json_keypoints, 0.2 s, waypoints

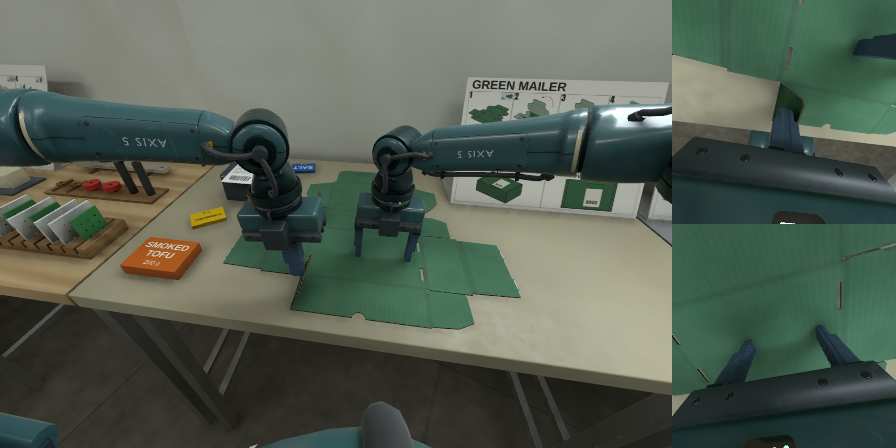R 499 -23 15, 0 0 -100, 0 -100 0, 85. L 395 120 60, 0 -11 -99, 0 -99 11, 0. Base. Head 9 38. Camera 112 12 382, 78 12 -62, 15 -99 0
{"right": {"points": [498.5, -22.6, 134.8, 499.0, 29.9, 14.8, 498.9, -75.0, 14.8]}, "left": {"points": [394.8, 132.7, 179.6, 395.2, 109.6, 61.4, 395.2, 129.5, 59.2]}, "base": [0.0, 0.0, 0.000], "head": [0.151, 0.670]}

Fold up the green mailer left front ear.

{"right": {"points": [499.2, -22.3, 121.8, 498.9, 30.1, 1.7, 498.7, -74.9, 1.8]}, "left": {"points": [396.6, 122.4, 157.5, 396.7, 87.6, 42.2, 396.7, 107.6, 38.0]}, "base": [-0.1, 0.2, 0.000]}
